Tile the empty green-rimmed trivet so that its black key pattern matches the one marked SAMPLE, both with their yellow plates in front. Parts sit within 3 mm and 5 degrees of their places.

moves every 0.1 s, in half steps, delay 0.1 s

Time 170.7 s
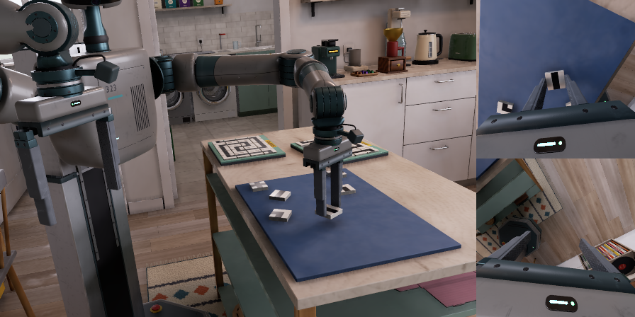C518 R435564406500600500455500411128e354493397 L548614492500600500425500433047e544539573

L542494632501508503500e515478633
L543500637502508501500e508484638
L543500640502510501500e502486641
L542502642502510501500
L544502643502510501500
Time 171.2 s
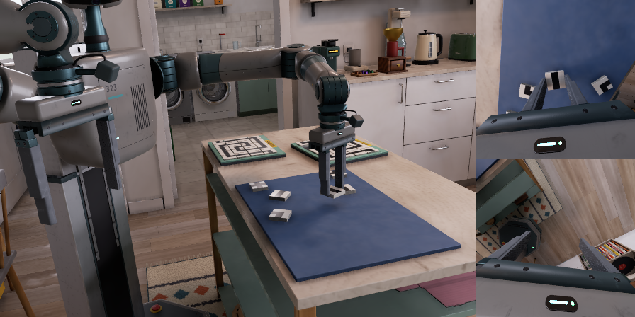C518 R435564406500600500455500411128e354493397 L556612518500600500422500438047e546536597

L544502643502508501500
L546502644502508501500
L544502643500508500500
L545502641500508500500
L545502641500508500500e459492626
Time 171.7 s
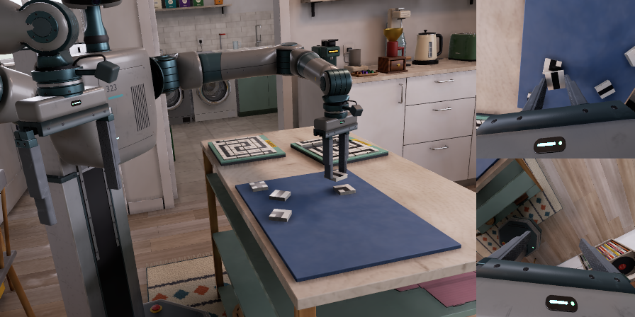C518 R435564406500600500455500411128e353493397 L564612546500600500418500443047e543536623

L545502641502508501500e454492623
L545502641502510501500e450492618
L544502643502510501500e447494611
L544504643502508501500e444496609
L544502643500508500500e443498599
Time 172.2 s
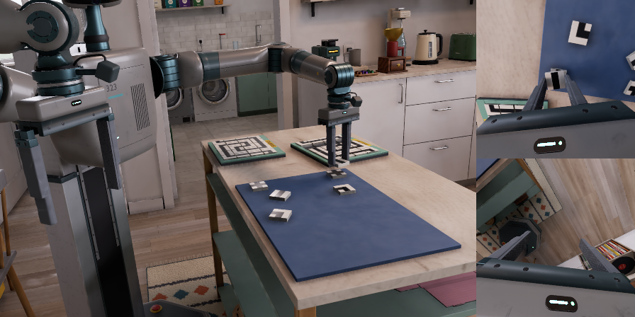C518 R435564406500600500455500411128e354493397 L572612573500600500415499448047e535536644

L545502641500508500500e441496595
L545502641500508500500
L545502641500508500500
L545500641502508501500
L545502641503508499500
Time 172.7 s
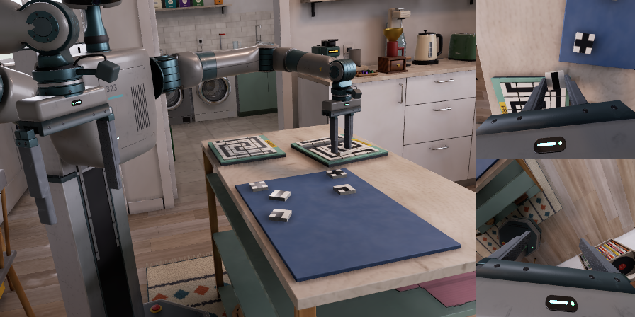C518 R435564406500600500455500411128e354493397 L580612601499600499412499453047e526536660

L545500641503510499500
L544502643501510498500
L544502643500510500500
L544502643500508500500
Re480514501 L543502640503508499500e467494535
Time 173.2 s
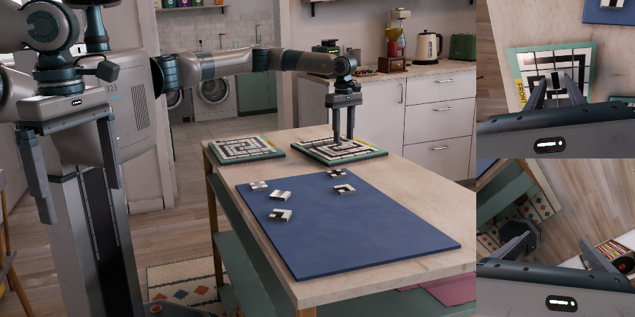C518 R435564406500600500455500411128e354493397 L589611629499600499409499459047e519537669

L541506633503508499500
L540512621503508499500
L531520601501508498500
L525526577501506498500
L519526551
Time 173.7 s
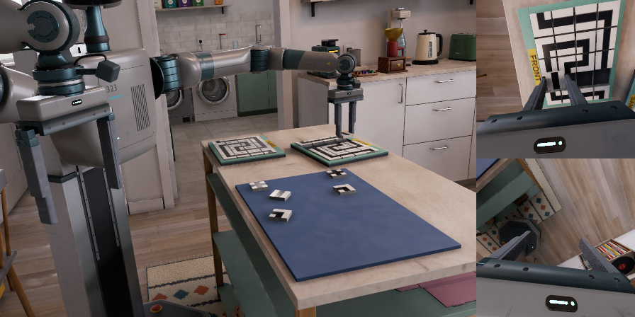C518 R435564406500600500455500411128e354494397 L595613653499600499407499464047e517538671

L512522529503504499500
L508514513
hold
L503504499500500500500
hold
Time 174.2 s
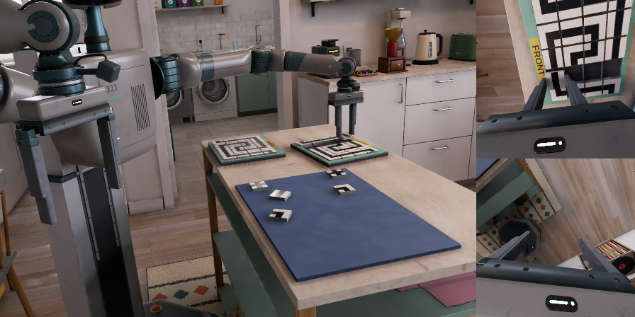C518 R435564406500600500455500411128e354494397 L597616659500600500406500466047e517539670

hold
L503502499
hold
L501508498
L501516496
L499522494500498500500
L501522496
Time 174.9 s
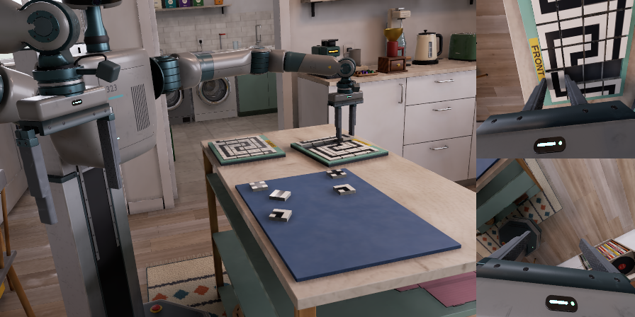C518 R435564406500600500455500411128e354494397 L597617658500600500406500465047e517539670

L502520497
L503516499
L503514499500500500513
hold
hold
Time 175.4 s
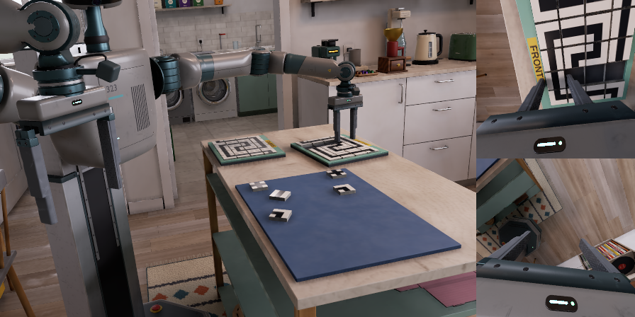C518 R435564406500600500455500411128e354494397 L597620658500600500407500465060e517540670

hold
L503494499
L503480499
L497468491500498500500
L488462475500494500500
L475466452500490500500
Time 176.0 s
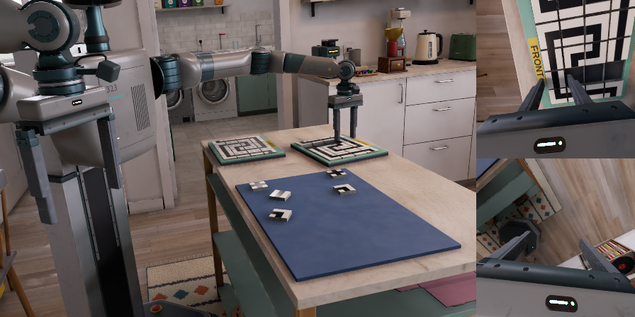C518 R435564406500600500455500411128e354494397 L597618658500600500407500464060e517539671

L459472429500484500500
L444482407502482501500
L435490389500480500500
L429496380499480502500e472492527
L424500377499480502500e479492520
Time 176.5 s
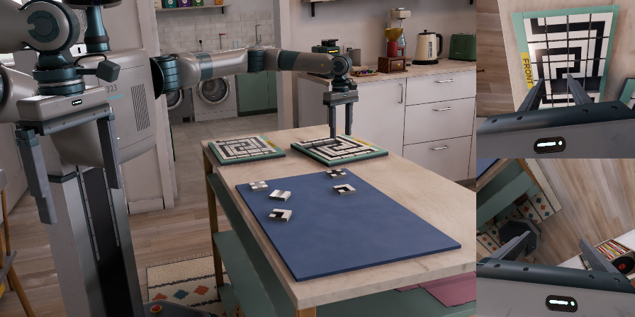C518 R435564406500600500455500411128e354493397 L589613644500600501410501456060e513538674

L423502374499480502500e487494513
L423504374499480502500e494496508
Re477514502 L423504374499480502500e501494498
L423504374499480502500
L423504374499480502500
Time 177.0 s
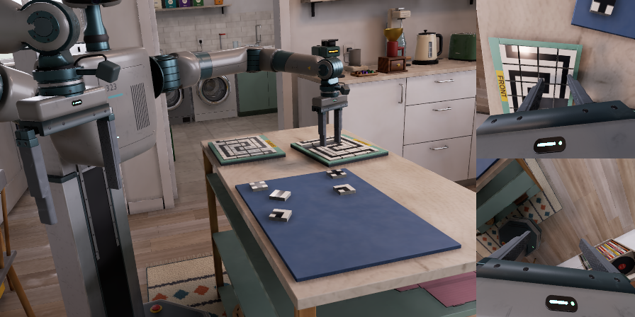C518 R435564406500600500455500411128e354493397 L574612620501600501417501444060e513537674

L423504374499480502500
L423504374499480502500
Re479514503 L423504374499480502500e533492462
L423504374499480502500
L423502374499480502500
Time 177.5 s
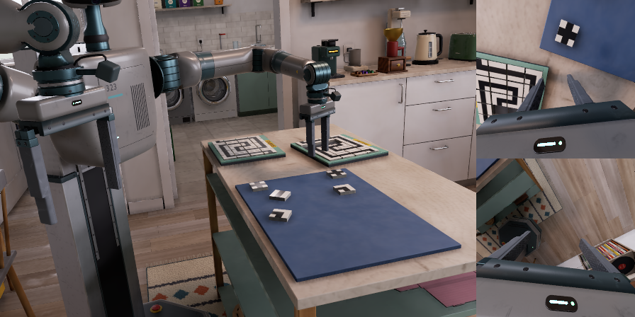C518 R435564406500600500455500411128e354493397 L559612596501600501426501433060e520537667

L423502374499480502500
L425502375499480502500
L425504375499480502500e551492421
L425504375499480502500e552490408
L424504377499480502500e551490399
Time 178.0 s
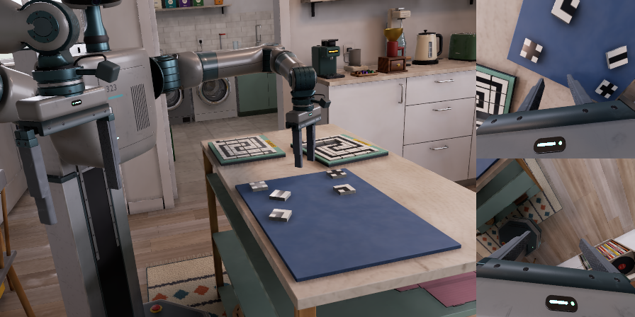C518 R435564406500600500455500411128e354493397 L544612571500600501436501423060e531536652

L425504375499480502500e549492391
L427506379499480502500
L432510387499482502500
L440518402497482501500
L451526422497484501500
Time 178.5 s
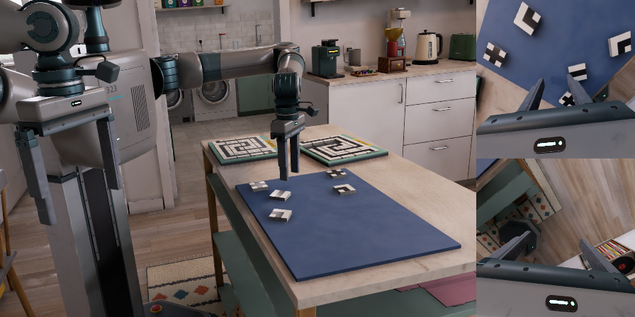C518 R435564406500600500455500411128e354494397 L529613547500600501447501415060e541536629

L466528443497486501500
L480524465
L491520482500494500500
hold
hold
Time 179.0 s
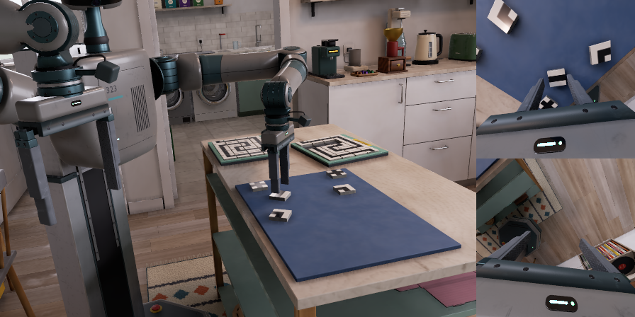C518 R435564406500600500455500411128e354494397 L522617536500600500454500411060e545539616

hold
hold
L503514499
L501524498
L501528498
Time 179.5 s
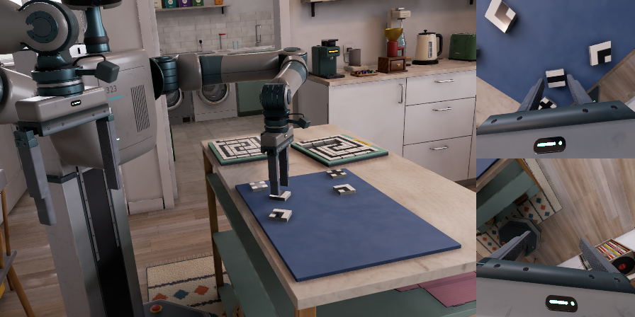C518 R435564406500600500455500411128e354494397 L522618535500600500455500411060e545540616

L503524499
L503516499499500502500
hold
hold
L503504499500500500460
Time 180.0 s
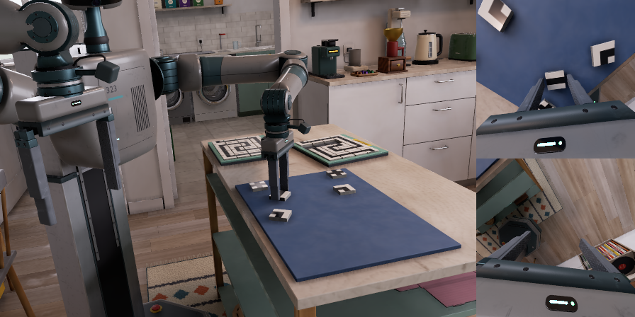C518 R435564406500600500455500411128e354494397 L522621535500600500455500411060e545542615

L503504499500500500460
L503504499500500500460
L503504499500500500490
L503500499500500500490
L503488499500500500490e501476503
L505472503
L510462517500506500500
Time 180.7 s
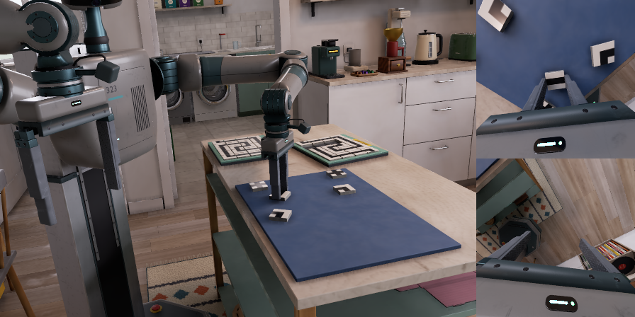C518 R435564406500600500455500411128e354494397 L522621535500600500455500411047e545542615

L519460537500510500500
L531468564500516500500
L542476591501520503500
L553486615501522503500
L559492627502524501500e448486646
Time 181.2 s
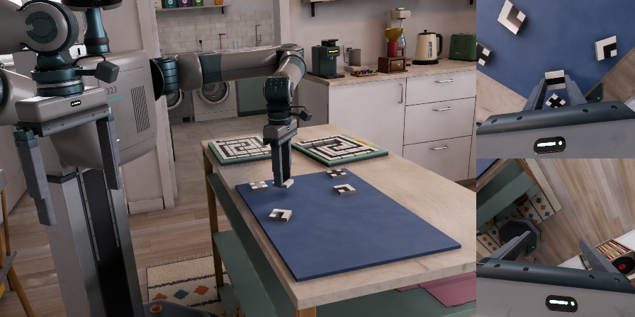C518 R435564406500600500455500411128e354494398 L525614543500600500448500414047e543537625

L564498634500524500500e437488643
L563500636500524500500
L564502637500524500500
L563502639503524499500
L564500637503522499500
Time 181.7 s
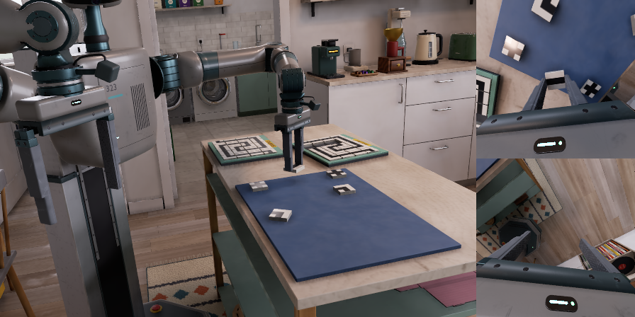C518 R435564406500600500455500411128e354493397 L537612569499600499435499424047e531536652

L564500637503522499500
L564500637500522500500
L563500639500524500500
L563500639500524500500
L564500637501524498500
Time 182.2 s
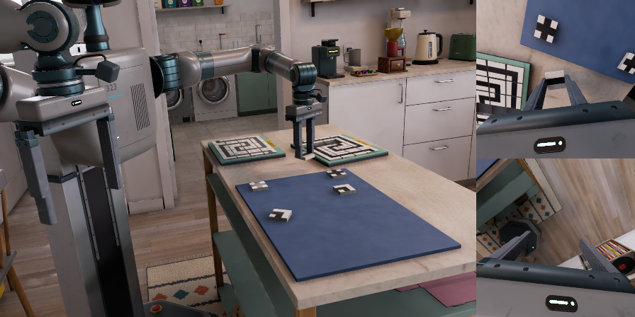C518 R435564406500600500455500411128e354493397 L549612596499600499424499435047e517537671

L564500637501524498500
L564500637503524499500
L564500637503524499500
L563502636503524499500
L560508629501524498500
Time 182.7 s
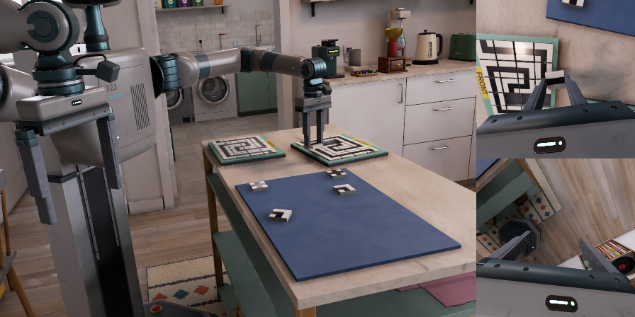C518 R435564406500600500455500411128e354493397 L561611623499600500415499448047e505538681

L555514619501522498500
L545520598501522498500
L536524575501518498500
L524526550501514498500
L514522529
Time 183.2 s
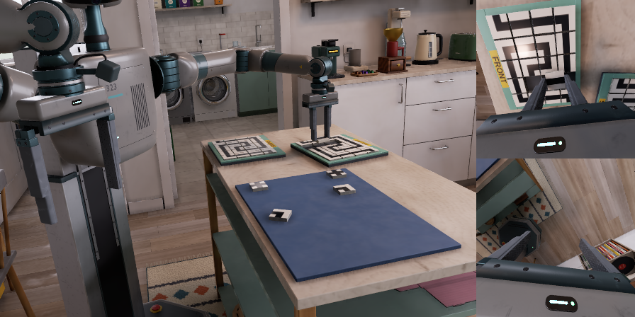C518 R435564406500600500455500411128e354493397 L571613645499600500408499462047e501538685

L508514513
hold
hold
L503504499
hold
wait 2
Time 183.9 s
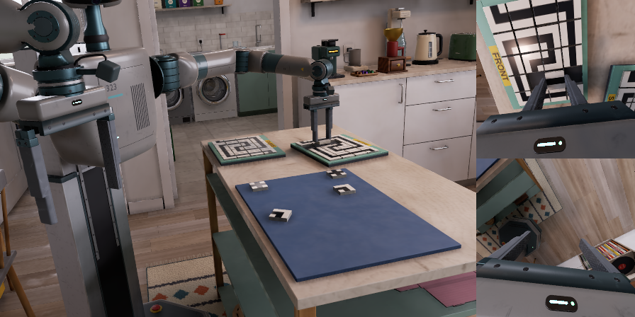C518 R435564406500600500455500411128e354493397 L572616649500600500406500465047e500539685

hold
L499500497
hold
hold
L502502497
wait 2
L503510499
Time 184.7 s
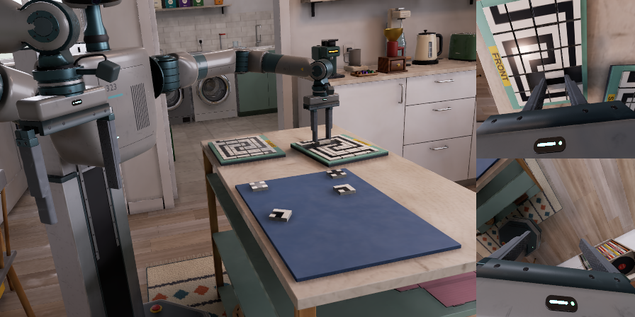C518 R435564406500600500455500411128e354493397 L572616649500600500406500465047e500539685

L503518499
L503524499
L503524499
L503520499
L503516499502500501513
